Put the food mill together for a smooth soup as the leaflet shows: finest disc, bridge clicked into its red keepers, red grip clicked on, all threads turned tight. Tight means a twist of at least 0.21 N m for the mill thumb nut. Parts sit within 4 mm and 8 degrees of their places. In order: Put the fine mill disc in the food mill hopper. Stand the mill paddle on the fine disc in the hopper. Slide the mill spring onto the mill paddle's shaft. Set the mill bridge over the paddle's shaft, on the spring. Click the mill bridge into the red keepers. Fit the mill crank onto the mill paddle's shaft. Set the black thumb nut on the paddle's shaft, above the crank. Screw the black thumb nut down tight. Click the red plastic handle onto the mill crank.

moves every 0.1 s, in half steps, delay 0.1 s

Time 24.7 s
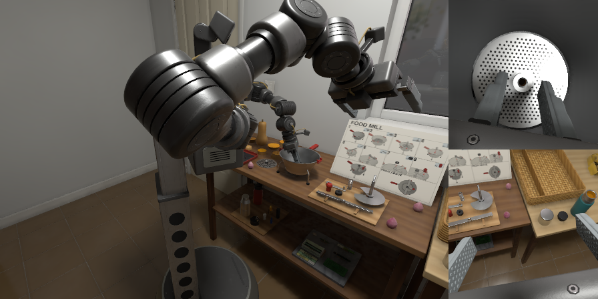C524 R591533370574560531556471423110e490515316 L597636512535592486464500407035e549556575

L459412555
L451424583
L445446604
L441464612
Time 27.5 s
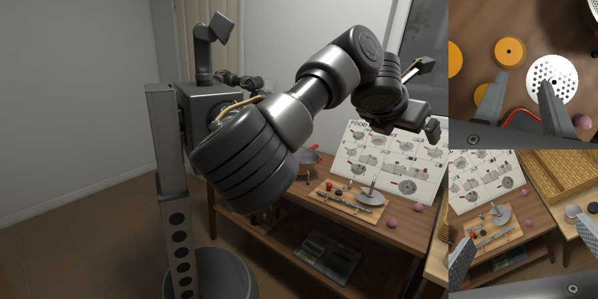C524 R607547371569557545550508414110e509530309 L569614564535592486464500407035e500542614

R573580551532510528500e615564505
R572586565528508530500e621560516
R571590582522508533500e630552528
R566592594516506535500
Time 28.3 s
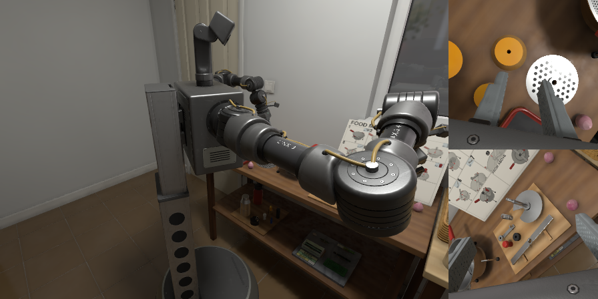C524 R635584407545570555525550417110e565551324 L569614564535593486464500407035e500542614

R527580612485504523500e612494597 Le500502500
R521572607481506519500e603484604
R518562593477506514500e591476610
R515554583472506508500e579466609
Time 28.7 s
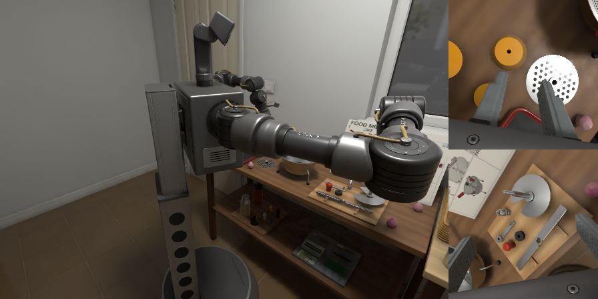C524 R639598426536581547516544412110e581549338 L569614564535593486464500407035e500542614

R515546571472506502500e567460612
R516536559472508496500e555460609
R517526549472508494500e545462605
R518518537473506490500e532458594
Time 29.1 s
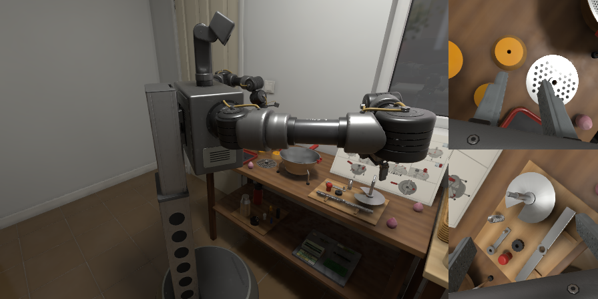C524 R643607440537588529511526404110e596542360 L569614564535593486464500407035e500542614

R520508531475506488500e524458587
R520502523477506487500e517466577
R519498517481506487500e512472569
R519496513485504487500e505470554
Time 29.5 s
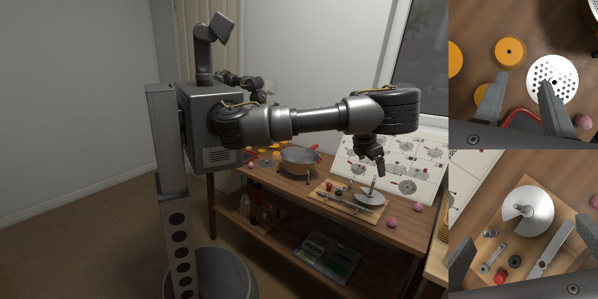C524 R647608445545589512509509401110e601535378 L569614564535593486464500407035e500542614

R517494509487504489500
R510494505492502493500
R506496504494502494500
hold
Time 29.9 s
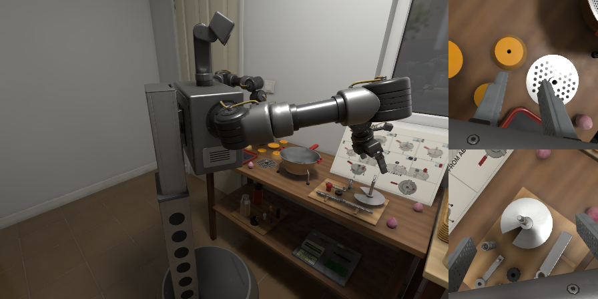C524 R650607447551586504507501400110e602530388 L569614564535593486464500407035e500542614

hold
hold
R490520499500498500460
R484542499502498500460
R490552499502500500460
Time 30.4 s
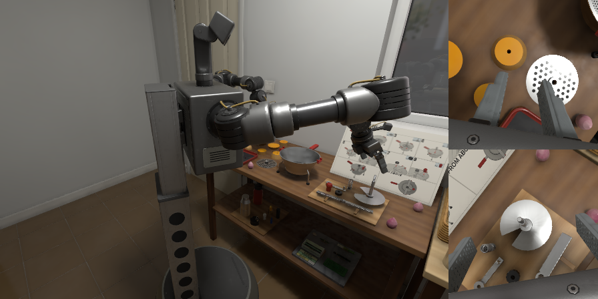C524 R649608447552586503507500400110e603531389 L569614564535593486464500407035e500542614

R500546500500500502460
R504528500500500500460
R500512500500500500463e500500502
hold
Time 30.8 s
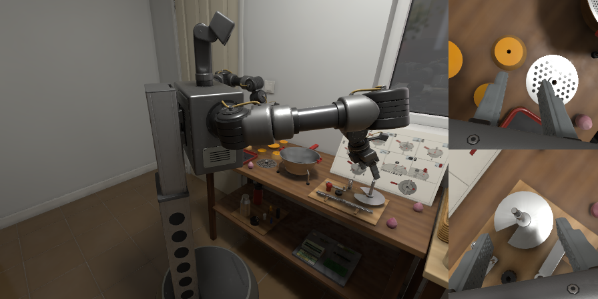C524 R649618447551586504507500400056e604536389 L569614564535593486464500407035e500542614

hold
hold
hold
hold
R514518507
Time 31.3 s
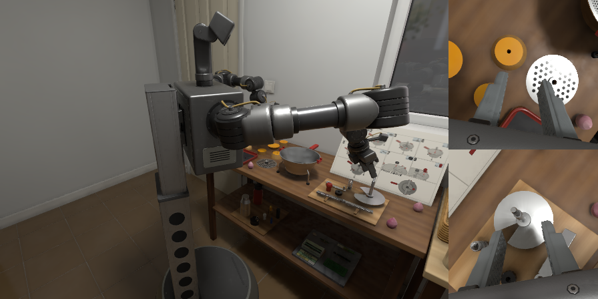C524 R648618447551586504507500400040e603536389 L569614564535593486464500407035e500542614

R527538512
R535554512
R537558508
R532552504
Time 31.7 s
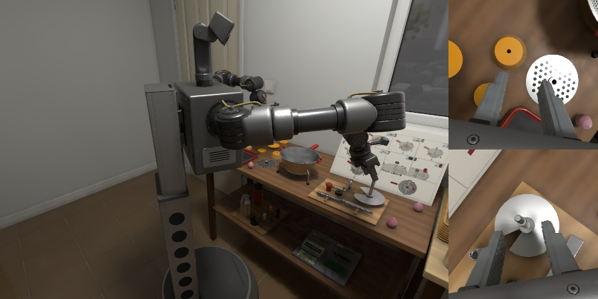C524 R654625449551586503507500400040e605542393 L569614564535593486464500407035e500542614

R526544502
R520532501
R514524501
R508512501
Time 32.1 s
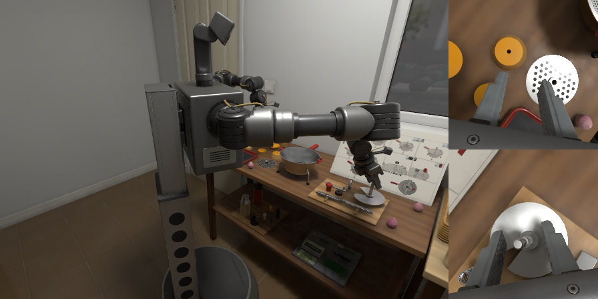C524 R658633449551586503507500400040e605547394 L569614564535593486464500407035e500542614

hold
hold
R498498498500500500460
hold
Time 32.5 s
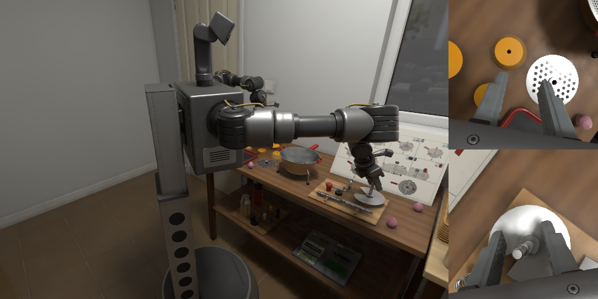C524 R659635450551586504507500400040e605548395 L569614564535593486464500407035e500542614

R500500500
hold
hold
hold
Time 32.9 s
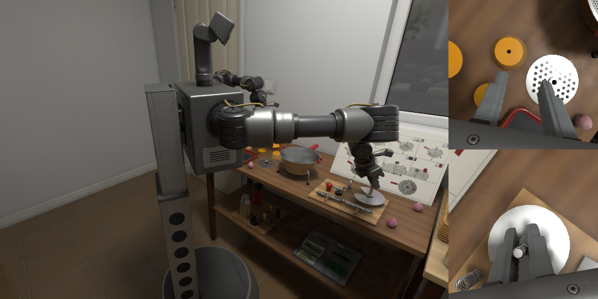C524 R659635450551586504507500400011e605548395 L569614564535593486464500407035e500542614

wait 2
R498472500500498500500
R496442502500494500500
R489410515500482500500
R474398532500468500500e490434477
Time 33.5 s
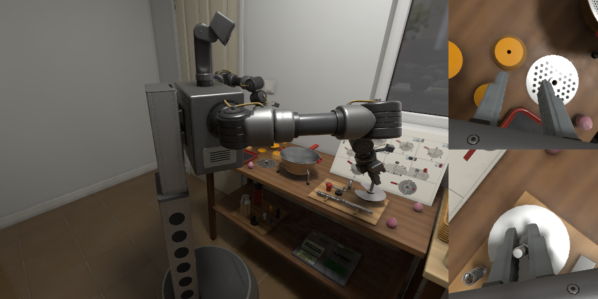C524 R659628450551586505510500400011e605545394 L569614564535593486464500407035e500542614

R453402555500452500500e489432481
R435418572500442500500
R421440587500436500500
R416454594500432500500
